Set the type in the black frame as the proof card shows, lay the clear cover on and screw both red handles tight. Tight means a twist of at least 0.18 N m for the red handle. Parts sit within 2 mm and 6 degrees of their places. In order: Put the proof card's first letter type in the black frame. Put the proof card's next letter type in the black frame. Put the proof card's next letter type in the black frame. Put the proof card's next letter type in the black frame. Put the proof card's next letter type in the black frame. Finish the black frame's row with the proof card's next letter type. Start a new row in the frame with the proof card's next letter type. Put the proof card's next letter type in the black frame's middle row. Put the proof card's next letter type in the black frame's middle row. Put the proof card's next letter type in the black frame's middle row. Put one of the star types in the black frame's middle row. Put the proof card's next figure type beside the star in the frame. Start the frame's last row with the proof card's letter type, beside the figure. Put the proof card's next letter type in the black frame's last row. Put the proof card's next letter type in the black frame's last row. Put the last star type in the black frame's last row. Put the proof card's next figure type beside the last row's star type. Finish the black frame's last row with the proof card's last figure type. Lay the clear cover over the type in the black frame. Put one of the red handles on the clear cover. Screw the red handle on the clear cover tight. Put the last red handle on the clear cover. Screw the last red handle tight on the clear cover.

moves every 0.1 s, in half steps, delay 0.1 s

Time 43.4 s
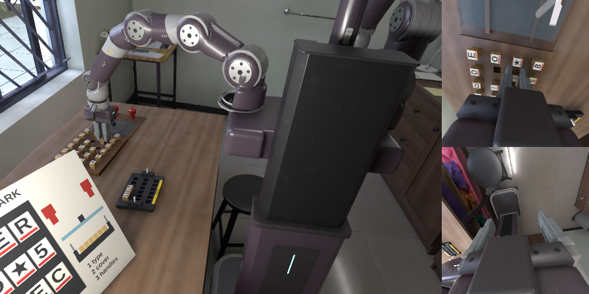C532 R614596506500600501600500491094e614487461 L403656495500600500598500482017e448549478

L502476498500500500497
L502458498
L500440498
L505442493
L511460484
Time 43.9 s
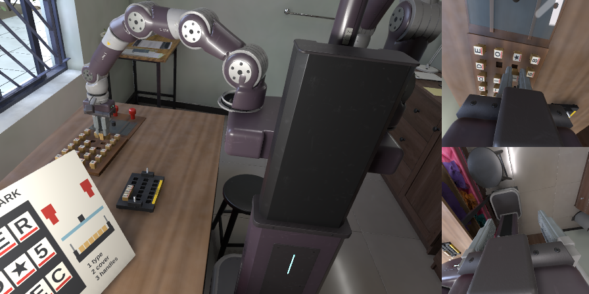C532 R614596506500600501600500491094e614487461 L403646495500600500598500482016e450540477

L522480468
L534492449500498500500
L545496433
L554496419500496498500
L562498412
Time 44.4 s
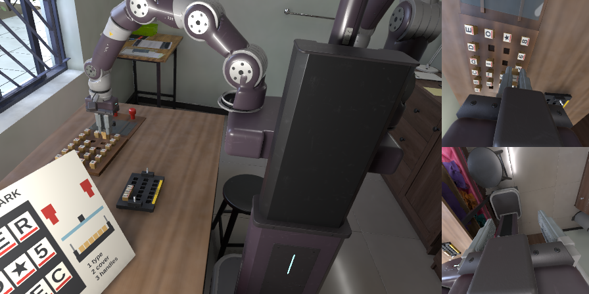C532 R614596506500600501600500491094e614487461 L412642482500600500599500484016e453530469

L562498410498496500500
L562498410498496500500
L562498410498496498500
L562498412498496498500
L561498414498496500500
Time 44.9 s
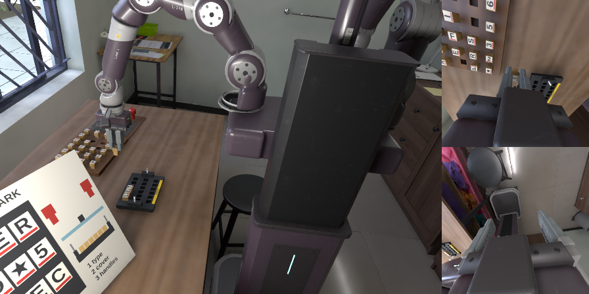C532 R614596506500600501600500491094e614487461 L429642458500600501599500487016e458522454

L557498417498496500500
L551498426498496498500
L541502443498496498500
L530510459
L519520475
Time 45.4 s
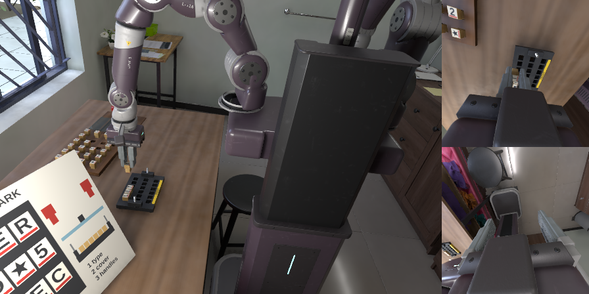C532 R614596506500600501600500491094e614487461 L441643440501600501600499491016e461519443

L510530488
L505530495
L502520498
L502508500
L502502500
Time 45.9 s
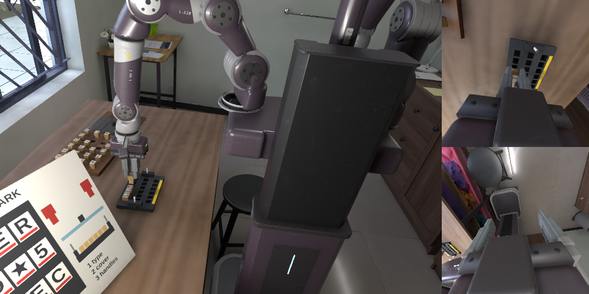C532 R614596506500600501600500491094e614487461 L444650437501600500600499491016e459525440

hold
hold
hold
L500502500
L500504500500498502500
L502508498
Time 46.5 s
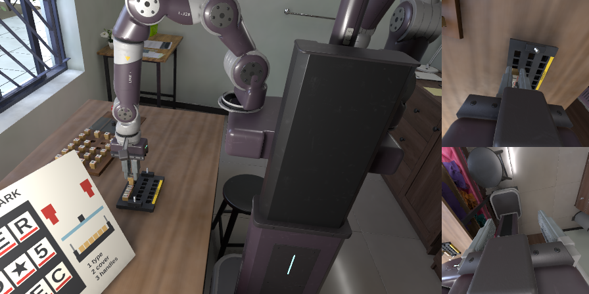C532 R614596506500600501600500491094e614487461 L443651437501600500600499491016e459526440

L502512498
L502516500
L504520501
L502520500
L502520500
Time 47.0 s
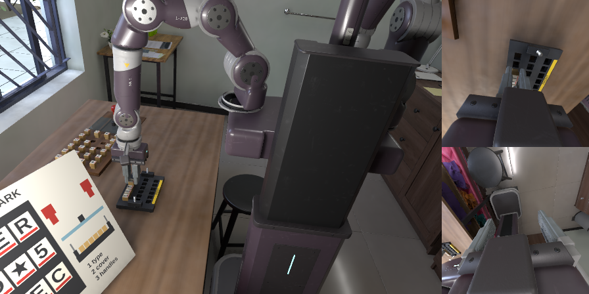C532 R614596506500600501600500491094e614487461 L443655436500600500600500492016e457529439

L502512500
hold
hold
hold
L502500498500500500504
hold
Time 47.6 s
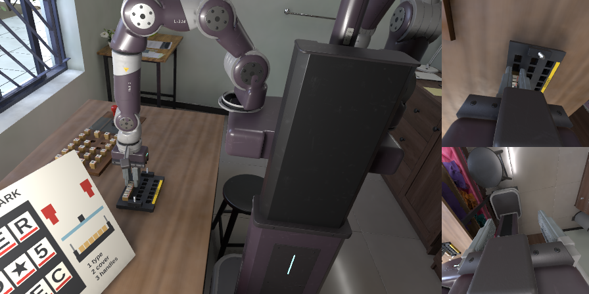C532 R614596506500600501600500491094e614487461 L443657436500600500600500492016e456532439

L502500500
hold
L502490500
L502476500
L502464500
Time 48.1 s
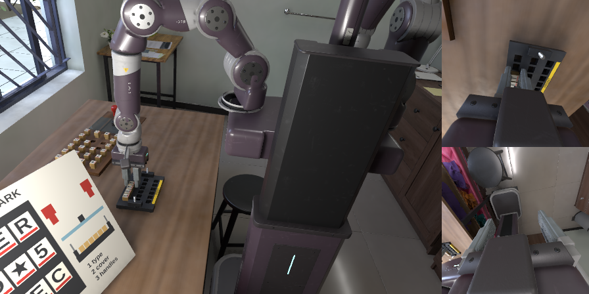C532 R614596506500600501600500491094e614487461 L443656436500600500600500492020e457530439

L500456500
L493460505500500500506
L479478514
L458492527
L437498541500502500500
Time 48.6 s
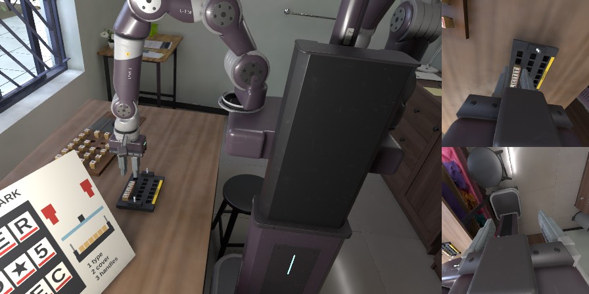C532 R614596506500600501600500491094e614487461 L441648438500600500600500492026e459524441

L421500550500504500500
L414500555502504500500
L414498557502504500500
L414498557502506502500
L412498557502506502500
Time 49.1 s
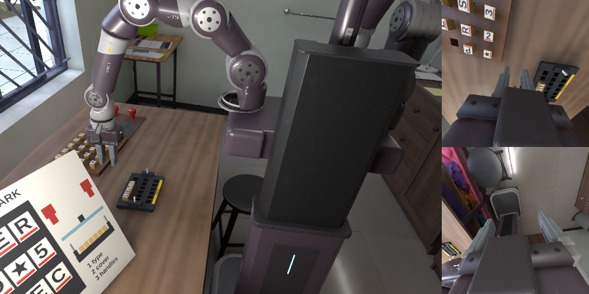C532 R614596506500600501600500491094e614487461 L417648452501600499599499488026e451532453

L410498556502506502500
L414498555502506502500
L421498550502504502500
L433500542
L454500530502502502500
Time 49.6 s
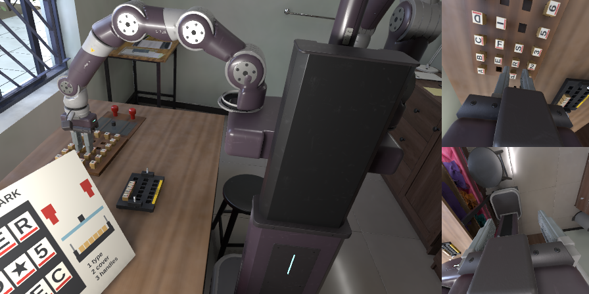C532 R614596506500600501600500491094e615487461 L394648466501600499599499484026e445546461

L472502517
L486506508
L495510503
L500508500
hold
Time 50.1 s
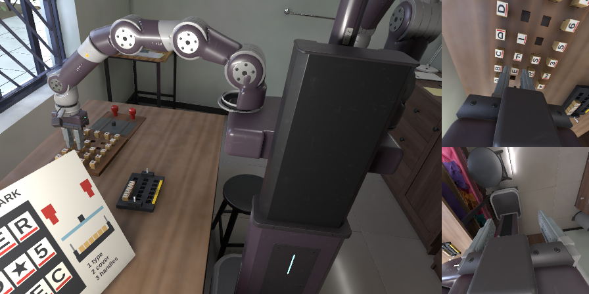C532 R614596506500600501600500491094e615487461 L388649470500600500599500483026e443551462

L502500498
L502500500
hold
hold
hold
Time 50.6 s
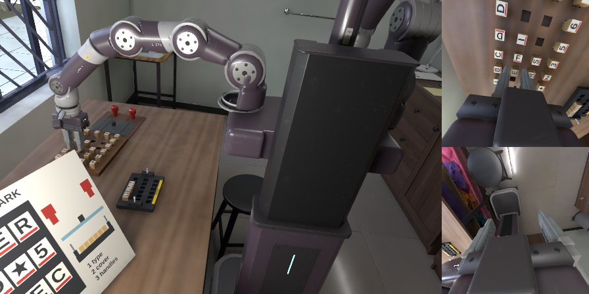C532 R614596506500600501600500491094e615487461 L388651470500600500599500483026e443552462

L502502498
L502510498
L502516498
L502520500
L502516500
L502508500
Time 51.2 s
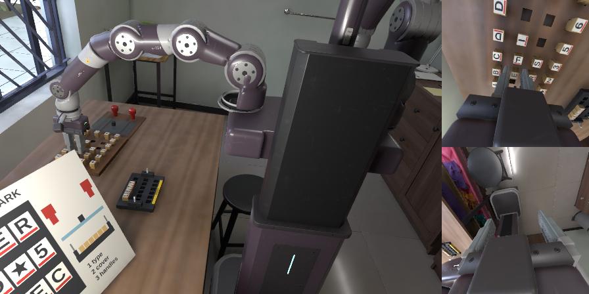C532 R614596506500600501600500491094e615487461 L388655470500600500599500483026e443556462

L504504499
hold
L502498500500500500488
hold
hold
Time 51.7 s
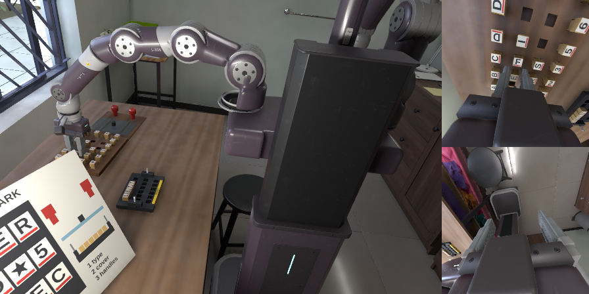C532 R614596506500600501600500491094e615487461 L389656470500600500599500483024e443556462

L502498498
L502490498
L502476498
L502458500
L502440498500502500497
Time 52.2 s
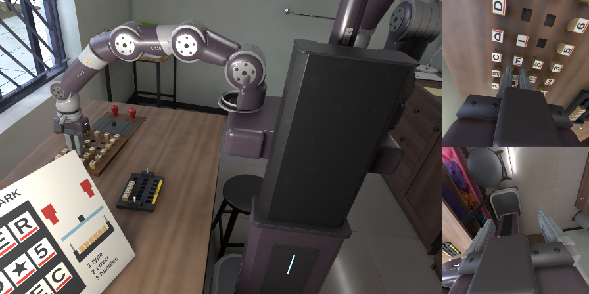C532 R614596506500600501600500491094e615487461 L389653470500600500599500483016e443552462

L511442494
L527462487498500500500
L548480474498498500500
L570490462
L588496454500496498500
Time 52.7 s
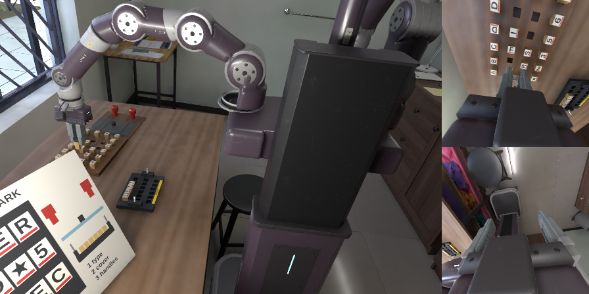C532 R614596506500600501600500491094e614487461 L394643467499600499599501483016e446540461

L597498449500496498500
L600498446500496498500
L600498446498494498500
L600498448498494498500
L599498450498494498500
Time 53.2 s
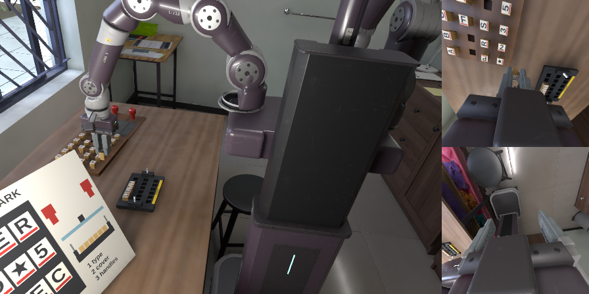C532 R614596506500600501600500491094e614487461 L420642453499600500599501487016e455526453

L593498452
L577500460500496498500
L559504468
L536510480
L520518492
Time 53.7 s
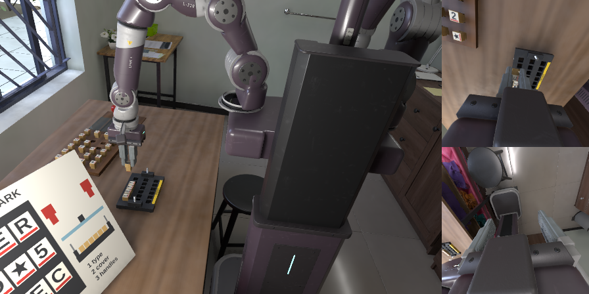C532 R614596506500600501600500491094e614487461 L442643442500600500600500491016e462520445

L509528496
L502530498
L502520500
L502508500
L502502500
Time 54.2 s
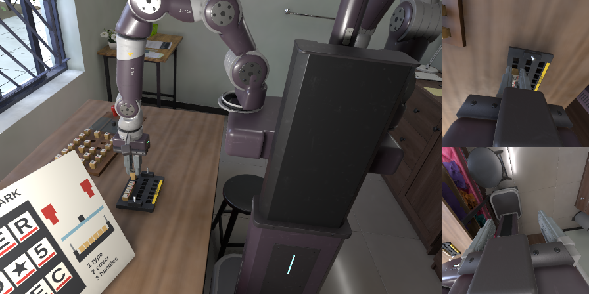C532 R614596506500600501600500491094e614487461 L444649441501600500600499491016e459525443

L502500500
hold
hold
hold
L502500500500498500500
L502504500
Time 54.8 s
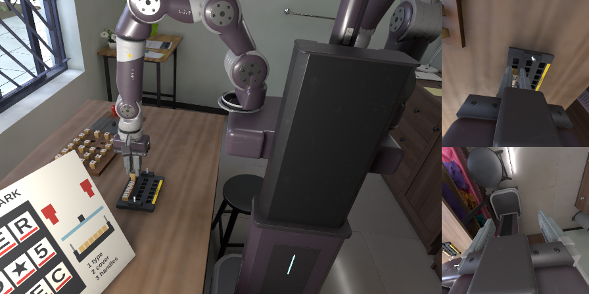C532 R614596506500600501600500491094e614487461 L444650441501600500600499491016e459526443

L500508500
L502512500
L502516500
L502518500
L502520500
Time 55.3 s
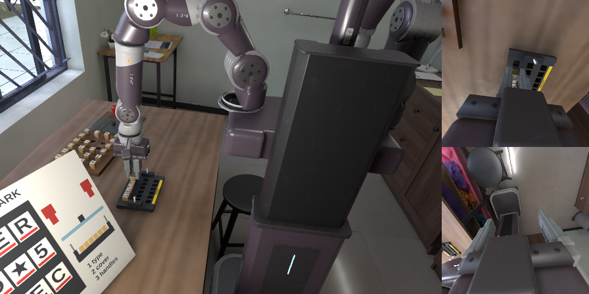C532 R614596506500600501600500491094e614487461 L444654441501600500600499492016e458528443

L502520500
L502512500
hold
hold
L502500500500500502504
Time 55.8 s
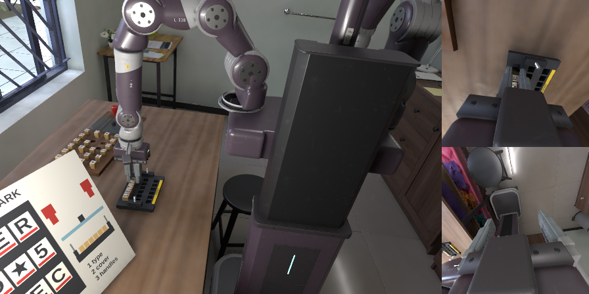C532 R614596506500600501600500491094e614487461 L444657441501600500600499492016e456532443

hold
L502498500
hold
L502490500
L502476500
